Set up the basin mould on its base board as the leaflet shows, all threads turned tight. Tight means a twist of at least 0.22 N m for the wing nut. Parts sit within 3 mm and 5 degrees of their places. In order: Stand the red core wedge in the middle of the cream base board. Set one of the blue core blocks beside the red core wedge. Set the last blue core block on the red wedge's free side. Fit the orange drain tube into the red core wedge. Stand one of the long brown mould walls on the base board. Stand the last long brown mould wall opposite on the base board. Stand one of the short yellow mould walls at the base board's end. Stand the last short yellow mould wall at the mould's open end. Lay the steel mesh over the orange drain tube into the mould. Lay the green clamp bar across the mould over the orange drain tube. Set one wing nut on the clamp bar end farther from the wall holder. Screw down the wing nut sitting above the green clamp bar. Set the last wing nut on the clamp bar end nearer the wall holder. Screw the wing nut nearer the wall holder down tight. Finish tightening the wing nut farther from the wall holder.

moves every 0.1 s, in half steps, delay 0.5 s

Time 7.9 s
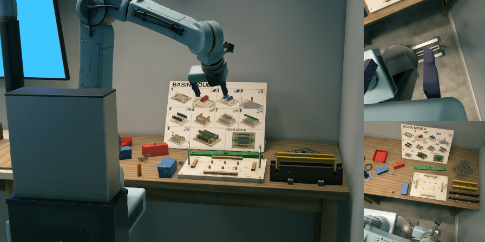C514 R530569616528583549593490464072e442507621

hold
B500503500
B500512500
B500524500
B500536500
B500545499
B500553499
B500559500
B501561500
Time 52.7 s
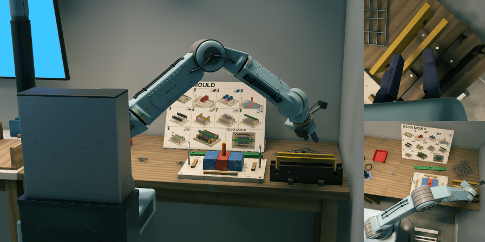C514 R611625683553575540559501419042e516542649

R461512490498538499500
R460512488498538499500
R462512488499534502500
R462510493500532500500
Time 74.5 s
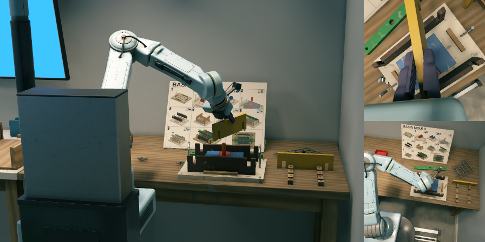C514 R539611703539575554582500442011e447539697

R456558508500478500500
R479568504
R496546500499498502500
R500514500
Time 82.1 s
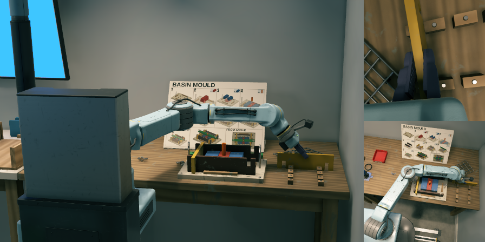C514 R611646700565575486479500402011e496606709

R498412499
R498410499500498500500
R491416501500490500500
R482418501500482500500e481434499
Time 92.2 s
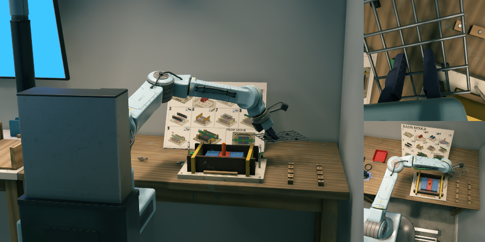C514 R581633721553584513522501403025e474579715

R407478464500522500500e409494501
R405478463500524500500
R403482462500524500500
R407490464500522500500
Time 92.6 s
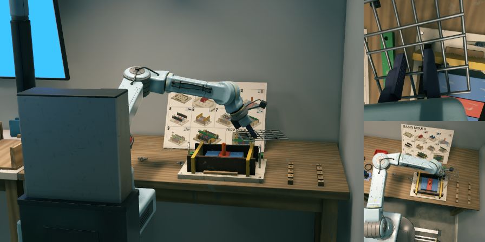C514 R561628712554584503506500400025e452575718

R427514472497518501500
R454538481497512501500
R476532490
hold
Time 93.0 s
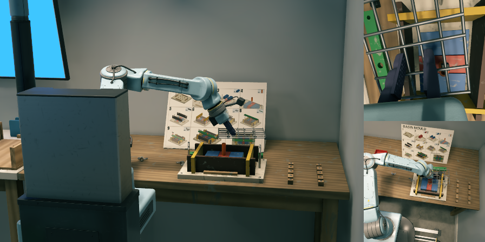C514 R540624704554584494489501401025e432574718

R500500500
hold
R500500500501502498500
R500506500
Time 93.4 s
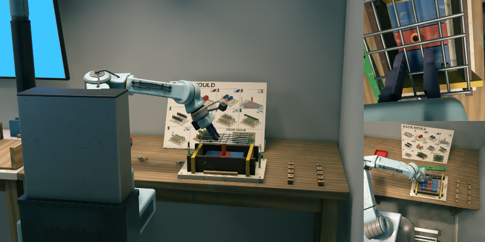C514 R529629700553584489480499402025e422579718

R499512502500502496500
R500514500
R498516499
R500520500
R500526500
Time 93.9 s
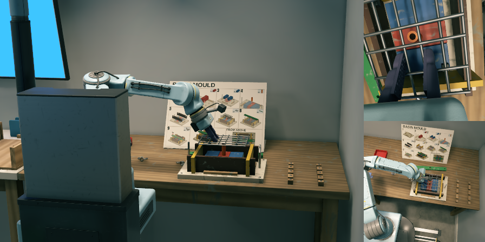C514 R529629699553584489479500402025e422580718

R500530500
R500532500
R500528500
R500522500
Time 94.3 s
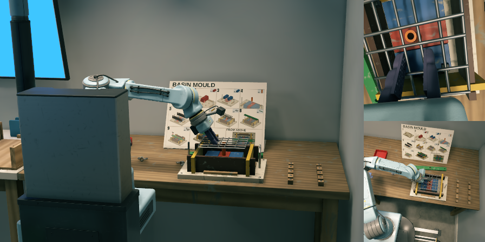C514 R529633699554583488478500402025e421584719

hold
hold
R500504500500500500510
R500504500500500500508
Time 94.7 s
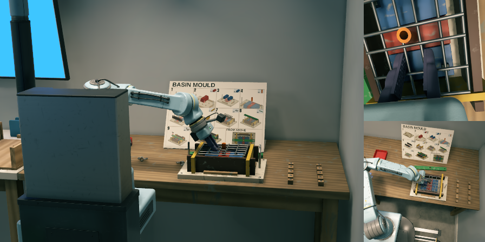C514 R529640700554583488478500402025e421589720

hold
hold
R500498500
R499476497
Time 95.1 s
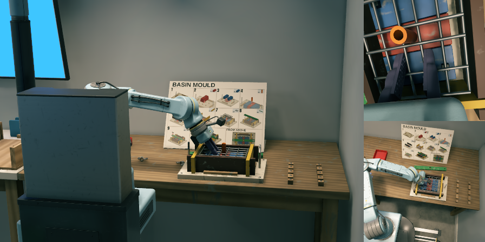C514 R529641699554583488478500402025e422590720

R499450497
R501436507
R508440527501498503500
R516464561501496507500
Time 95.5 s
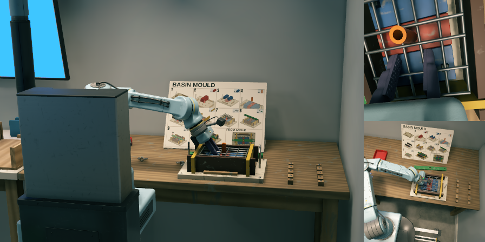C514 R529641699555583488478500402033e421590720

R523496590501494509500e528522511
R526516604501492509500e531550519
R526526604501492509527e537558520
R526536599502492510500e541556517
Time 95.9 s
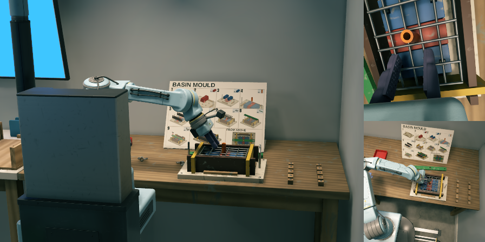C514 R529631701554583488479500402033e421581718

R522548589503494508500e543568516
R515564563502496505500e528572511
R510570534e517560507
R505548515502498501500e507536503
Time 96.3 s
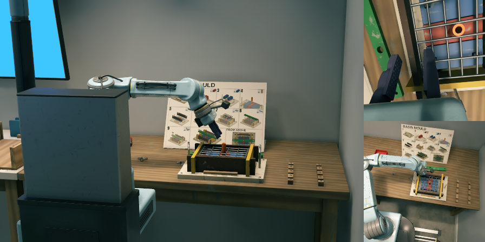C514 R534630720549587491484499401033e428588721

hold
hold
hold
R513526510500500500484
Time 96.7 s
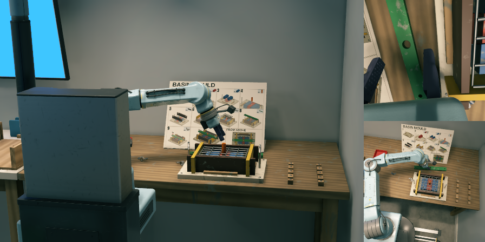C514 R537642736545589493487499401060e435602724

R523552518
R520554515e523554501
R506538507e509548499
R499520502e504526500
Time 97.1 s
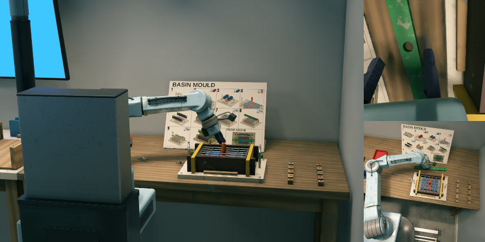C514 R538646737545589494488500401060e435604724

hold
hold
hold
R500500500500500500460
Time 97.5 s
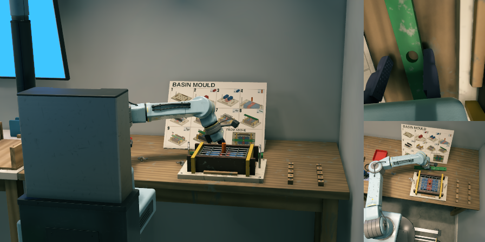C514 R541655740545589494487500401044e439613724

R500500500500500500460
R500500500500500500460
R500500500500500500463
hold
hold
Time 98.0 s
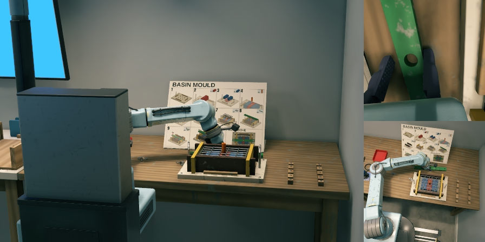C514 R541657740545589494487500401044e439614724

R500494500
R500466500
R500434500
R501420498
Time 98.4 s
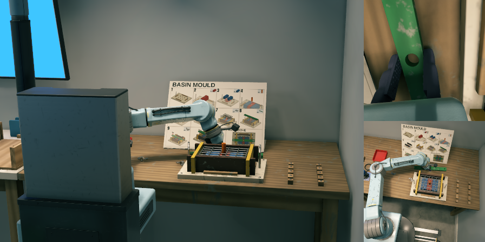C514 R541657740545589494487500401032e439614724

R500422496
R498422488
R495426476500502500500
R492436451500504500500e487458495
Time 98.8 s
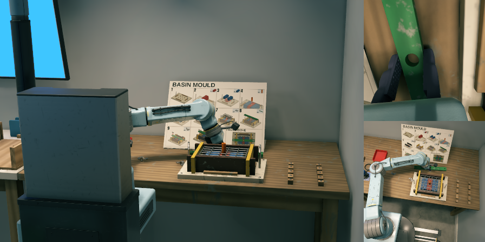C514 R541652740545589494488500401031e439609724

R489452426500504500500
R488470408500506500500
R487488401500506500500
R486498399498506499500
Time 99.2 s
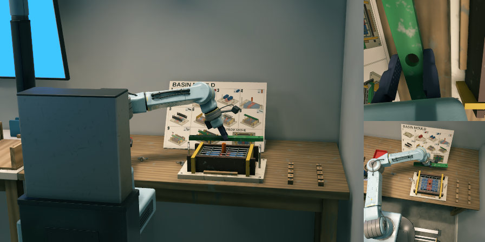C514 R541635738545589494488500401031e439596723

R486500399498506499500
R486510408500506500500
R489518422499506502500
R494514456
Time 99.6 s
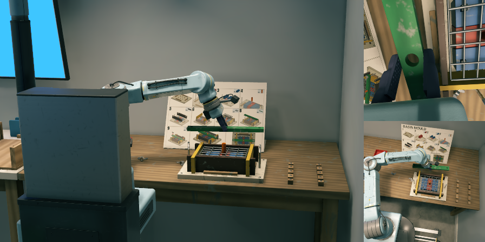C514 R539626722545589493484500401031e435589722

R499504487
hold
hold
R500504500
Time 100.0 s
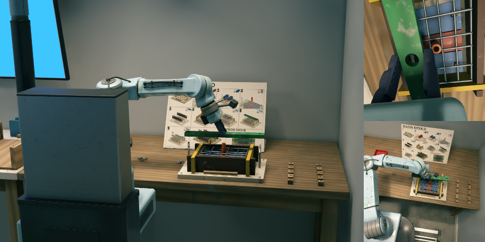C514 R536627701545589491480500402031e434586721

R500510500
R500514500
R500516500
R500522500
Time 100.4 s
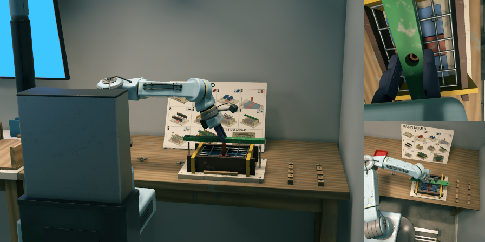C514 R536628697544589490479499402031e434585721

R500528500
R500528500
R500522500
R500512500
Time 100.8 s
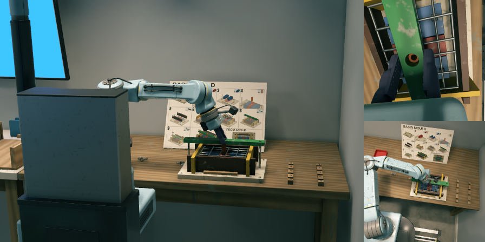C514 R536631697544589490479499402031e434588722

hold
hold
hold
R500502500500500500510
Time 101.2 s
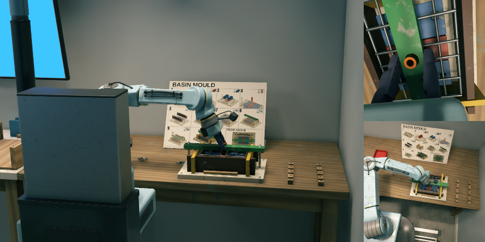C514 R536636697544589490479499402031e434592723

hold
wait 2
R500496500
R499480497
R500462496
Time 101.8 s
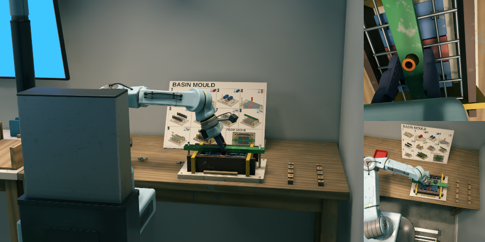C514 R536637697544589490479500402034e434592723

R499444497
R501440498
R500460500
R500486500
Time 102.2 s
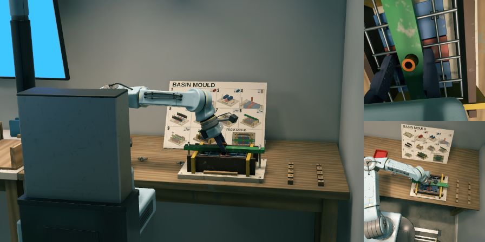C514 R536636697544589490479500402042e434591722

hold
hold
R500500500 B500502500
B500509500
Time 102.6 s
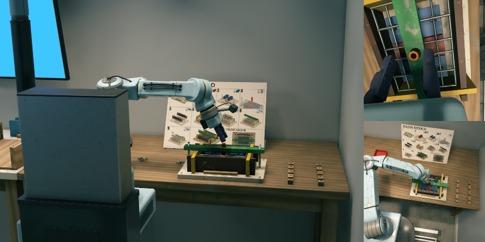C514 R536625696544589490479500402042e434582721

B500523500
B500538500
B500548500
B500551500
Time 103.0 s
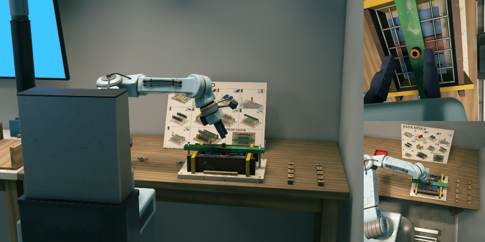C514 R535624696544589490479500402042e434582721

B500547500
B500535500
B500520500
hold
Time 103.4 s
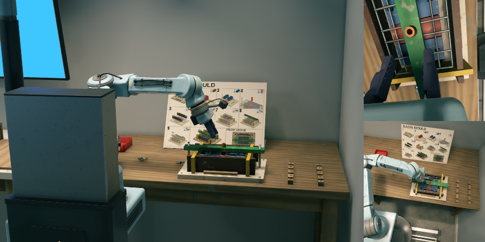C514 R521624700544589490479500402042e420582724

hold
hold
hold
hold
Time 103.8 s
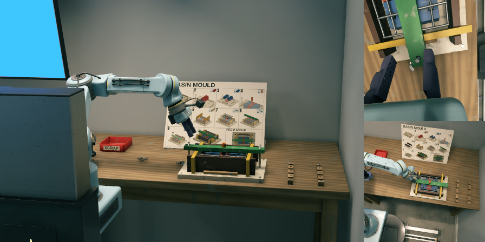C514 R505624703544589490479500402042e404582727

hold
Re499476493
Re495450485
R501500498e498440480
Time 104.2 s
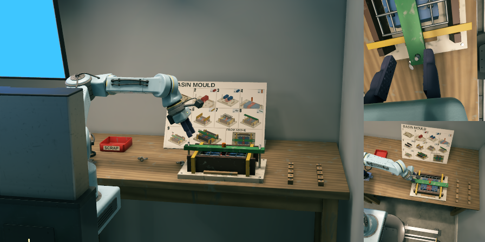C514 R506624703544589490479500402042e404582727

Re498440478
Re501440477
Re504442476
Re506444474
Re507446473
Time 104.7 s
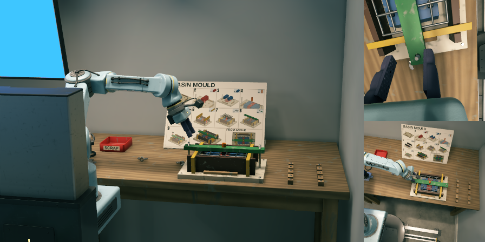C514 R506624703544589490479500402042e404574724

Re510448472
Re509464478
R500500500
hold
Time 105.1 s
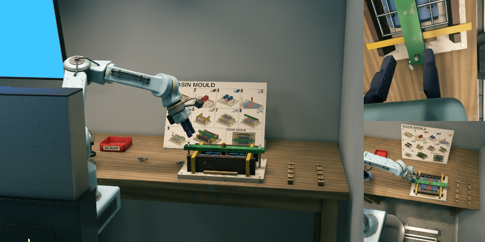C514 R506624703544589490479500402042e405561719

hold
R489494511498492488518e465516507
R476490522498484478500e433534511
R469492528500482474500e424542512
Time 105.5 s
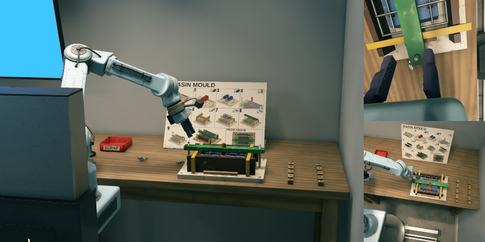C514 R506624703544589490479500402042e406554715

R473502528500482474500e429536505
R474518526500482474500e439530501
R475536524501484477500e451536503
R482552516502488484500e468550515
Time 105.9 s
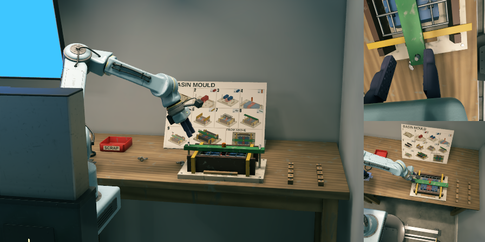C514 R504624705550586492483500401045e399557716

R489566511502494490500
R496570505500498496500
R499566502
R501542498
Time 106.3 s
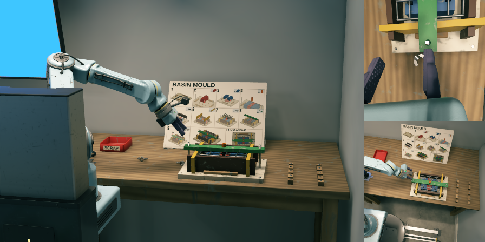C514 R498626710566575500497503400060e386565717

hold
hold
R499500502
R498504504
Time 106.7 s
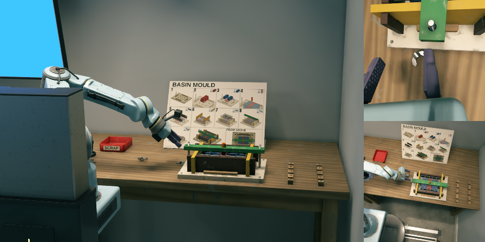C514 R496640712571571503501503400060e383580722

R489520517497498501500
R481536531496496500500
R482544534
R489540526497498501500
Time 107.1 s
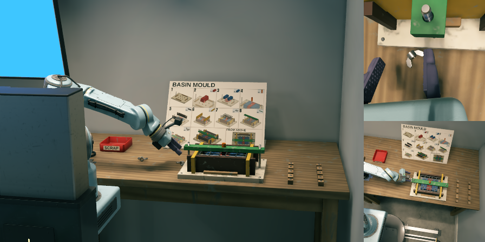C514 R496643712571571503501503400060e384582723

R496536516
R501526509
R504516510
R506504516
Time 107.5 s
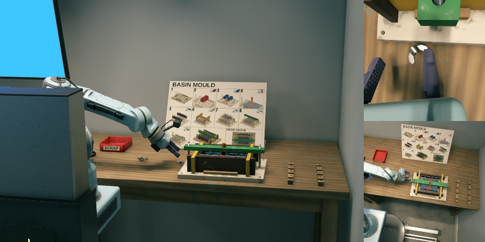C514 R493649716570571503503501400060e380587723

R506500518
R505496515
R500482504
R496468488501502498500
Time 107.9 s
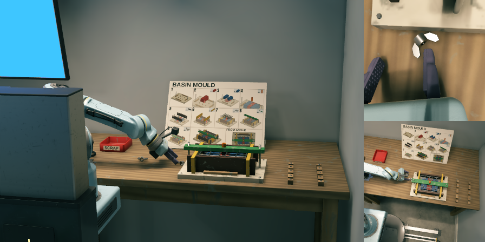C514 R493656719570571503503500400060e381592724

R501462472503504499500
R507462462504506500500
R511464457504508502500
R511466459502508501500
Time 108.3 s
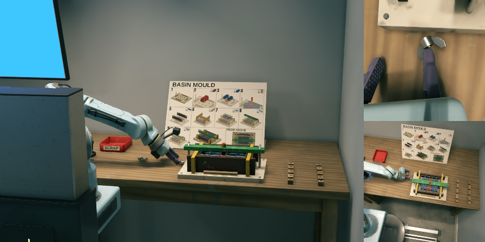C514 R494655723570571503504500400060e382589724

R507480477
R503494493
hold
hold
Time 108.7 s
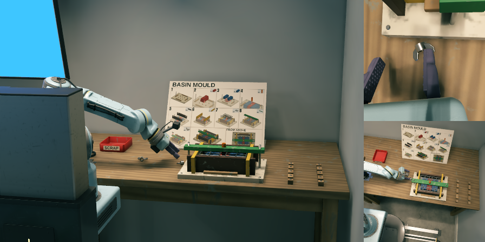C514 R495647716570571502500503400060e383581722

hold
hold
R502500501
hold
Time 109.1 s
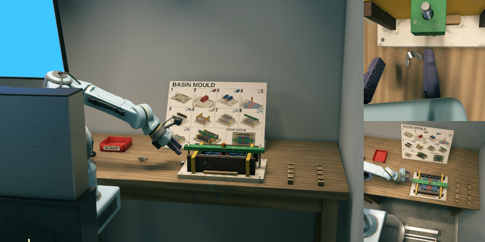C514 R496643712570571500497503400060e384579722

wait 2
R503508503492488499488e498524506
R505514509483478499500e498538510
R505516509479474498500
R506516507479474498500
R505522509480474496500
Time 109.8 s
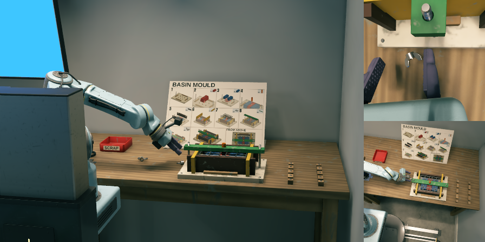C514 R496643712570571500497503400060e384579722

R504526510484478498500
R503532508490486498500
R500532504496494498500
R499520502
